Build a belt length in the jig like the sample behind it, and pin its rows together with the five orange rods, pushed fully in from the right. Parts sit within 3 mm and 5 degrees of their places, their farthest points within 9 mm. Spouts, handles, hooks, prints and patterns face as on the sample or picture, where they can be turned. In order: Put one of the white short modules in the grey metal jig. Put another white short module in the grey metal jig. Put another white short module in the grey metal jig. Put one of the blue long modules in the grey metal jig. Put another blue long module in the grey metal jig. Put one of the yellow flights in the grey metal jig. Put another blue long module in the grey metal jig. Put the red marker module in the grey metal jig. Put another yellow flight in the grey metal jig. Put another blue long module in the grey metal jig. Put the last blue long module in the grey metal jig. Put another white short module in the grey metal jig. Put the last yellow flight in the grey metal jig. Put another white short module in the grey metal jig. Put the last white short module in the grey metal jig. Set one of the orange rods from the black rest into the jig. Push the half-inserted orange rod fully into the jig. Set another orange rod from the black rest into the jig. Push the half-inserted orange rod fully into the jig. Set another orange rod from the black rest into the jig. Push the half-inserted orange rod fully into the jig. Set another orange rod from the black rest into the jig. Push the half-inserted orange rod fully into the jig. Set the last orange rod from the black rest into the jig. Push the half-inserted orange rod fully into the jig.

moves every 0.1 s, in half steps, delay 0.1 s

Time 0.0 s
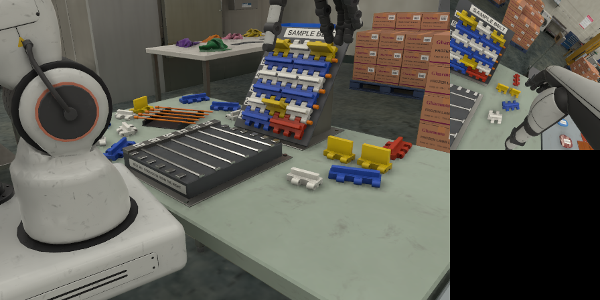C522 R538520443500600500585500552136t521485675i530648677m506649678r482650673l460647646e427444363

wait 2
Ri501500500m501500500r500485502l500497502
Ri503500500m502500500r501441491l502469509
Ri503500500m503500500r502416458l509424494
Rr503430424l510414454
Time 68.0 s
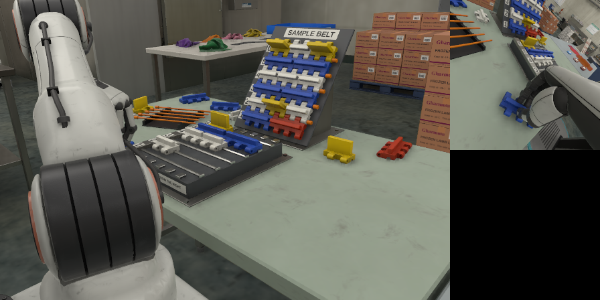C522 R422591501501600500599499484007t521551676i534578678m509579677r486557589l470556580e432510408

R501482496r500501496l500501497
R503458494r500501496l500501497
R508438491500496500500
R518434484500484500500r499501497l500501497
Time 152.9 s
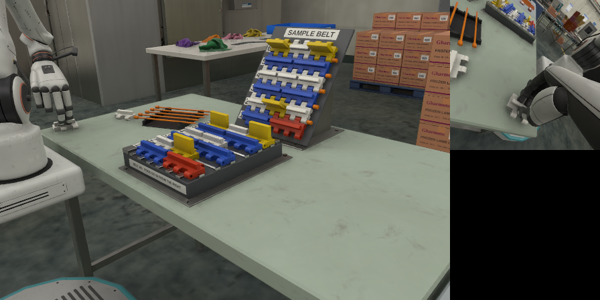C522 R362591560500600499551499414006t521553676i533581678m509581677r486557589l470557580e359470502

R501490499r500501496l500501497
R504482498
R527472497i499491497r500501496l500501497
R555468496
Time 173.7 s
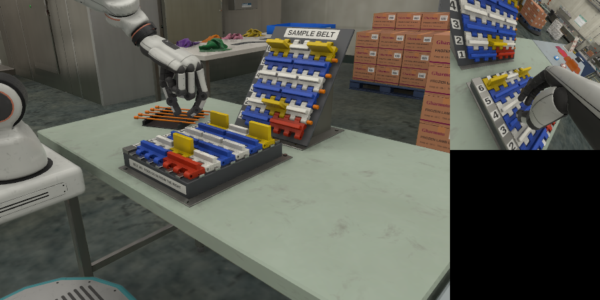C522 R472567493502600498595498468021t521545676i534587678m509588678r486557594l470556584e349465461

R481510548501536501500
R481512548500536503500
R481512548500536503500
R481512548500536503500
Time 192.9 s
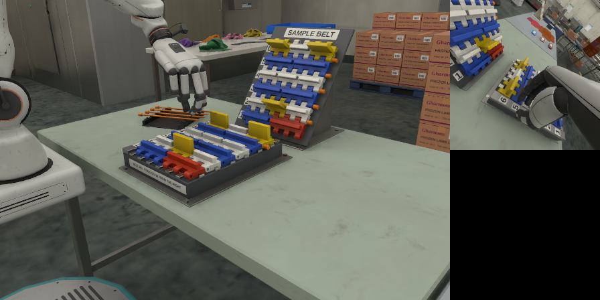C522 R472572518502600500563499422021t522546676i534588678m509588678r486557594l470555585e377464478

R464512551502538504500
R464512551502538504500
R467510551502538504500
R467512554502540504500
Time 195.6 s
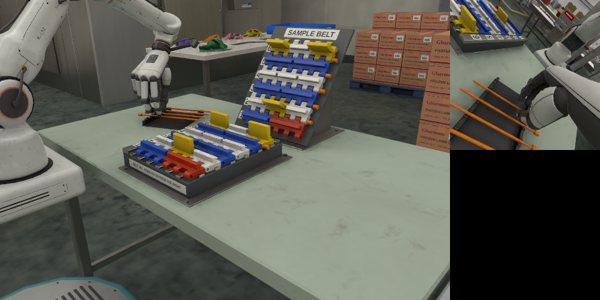C522 R442588569500600500462500408021t522546676i534588678m509588678r486557594l470555585e398487520

R501526499
R500510497i500495500m500495500
Rt499503500i500495500m500495500
Rt499503500i500495500m500495500
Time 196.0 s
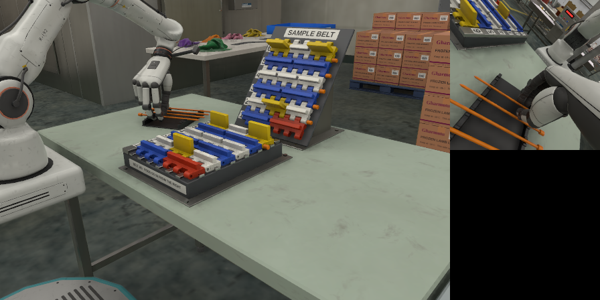C522 R442593569500600500461500408012t522550676i534582678m509583678r486557594l470555585e399488521

Rt500503500i500494500m500495500
Rt500503500i500494500m500495500
Rt500503500m500495500
Rm500499499
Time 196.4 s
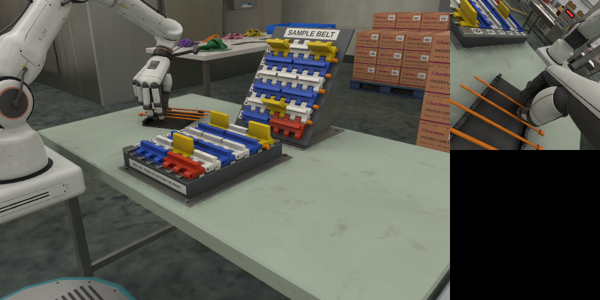C522 R442592569500600500461500408003t521552676i534576679m509577678r486557594l470555585e399488521

Rt501511496i498494497m500496497r500500497l500501497
Rt502519493i497491496m499493496r500500496l501500496
Rt503522492i497489495m499491496r500500496l501501496
Rr500500496l501501496
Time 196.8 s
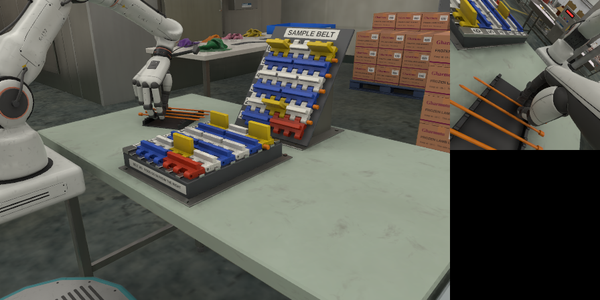C522 R442593569500600500461500408001t521554676i534576678m509576677r486557591l470556582e399488521

Ri497488496m500490496r500500496
R500490497r500501496l500501497
R500478497r500501496l500501497
R503456494
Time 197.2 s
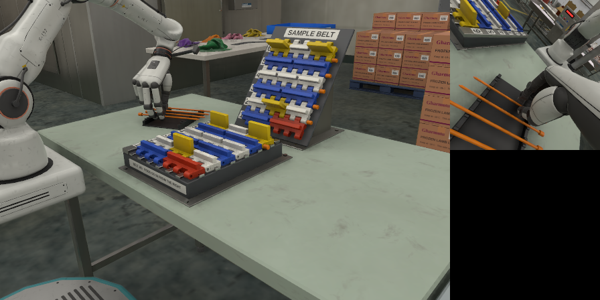C522 R442591569500600500461500408000t521554676i533575679m509576678r486558586l470557577e399488520

R508434488500498500500r499501496l500501497
R519420474500488500500
R532418456500480500500r499501497l500501497
R541434443499472499500
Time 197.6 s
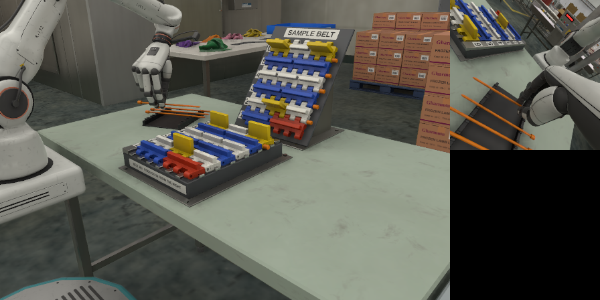C522 R444579566500600501465501406000t521554676i533575679m510576678r486558582l469558574e397484516

R543456439497466500500r500502498
R544474437497462500500
R547486434499460499500
R545494436499462499500
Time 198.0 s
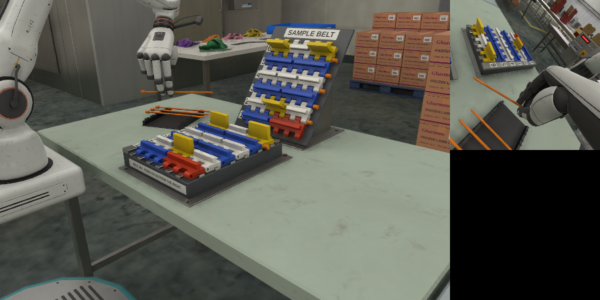C522 R453568554499600501489501401000t521554676i533575679m510576678r486560580l469559572e394476506

R547496434499462499500
R545498436497462497500
R545498436497462497500
R545498436499462499500
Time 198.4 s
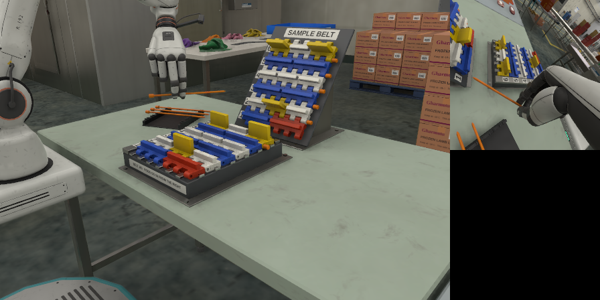C522 R464567540499600501518501402000t521554676i533575679m510576678r486560580l469559572e390471496

R545498436499464499500
R547500434500462497500
R547500434500462497500
R544498434500462497500
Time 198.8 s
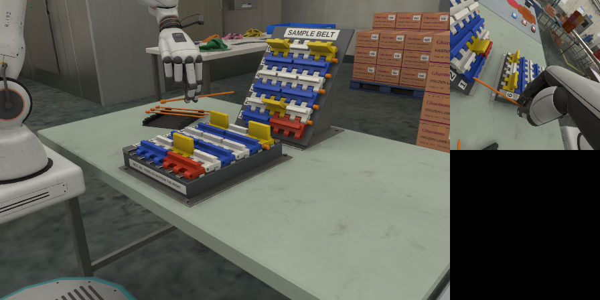C522 R474567527499600501545501411000t521554676i533575679m510576678r486560580l469559572e385467486

R545498436499462499500
R545498436500462497500
R545500436500462497500
R544498434500462497500
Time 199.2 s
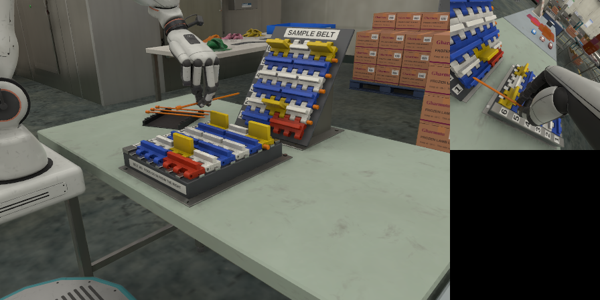C522 R484567513499600501569502427000t521554676i533575679m510576678r486560580l469559572e380465478

R544498437500464497500
R545500436500464497500
R546500439500464497500
R547500437500462497500
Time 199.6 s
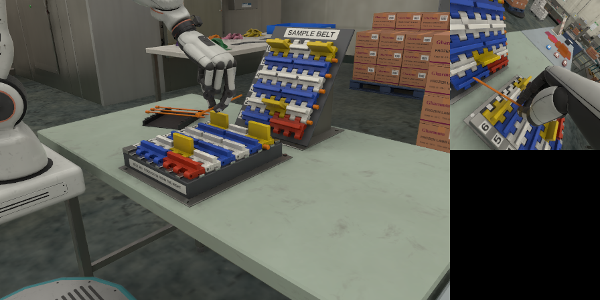C522 R494567499498600501586502450000t521554676i533575679m510576678r486560580l469559572e376464472

R544500437500462497500
R541498440501464496500
R540498445501468496500i498490496m498491495r500501499
R539498446500470497500
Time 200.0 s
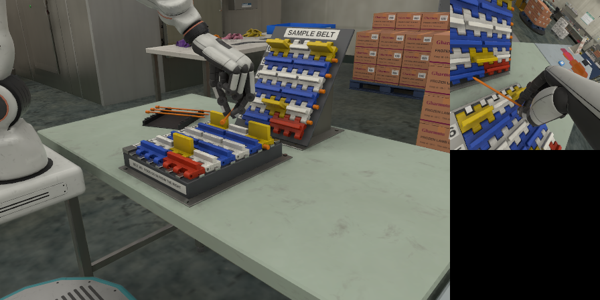C522 R505567484499600500598501480000t521554676i533575679m510576678r486560580l469559572e378464470

R537498447501470499500
R536498449501472499500
R535500450500472497500
R536500452500472497500
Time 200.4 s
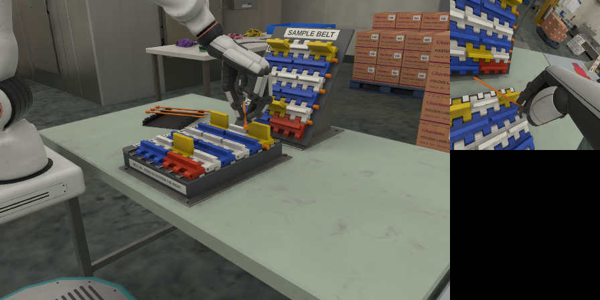C522 R512566475498600500600502499000t521554676i534575678m508575677r486561579l469559572e384465468

R539498449501470499500
R541498443503466497500
R543498442503464497500
R544500440501464499500
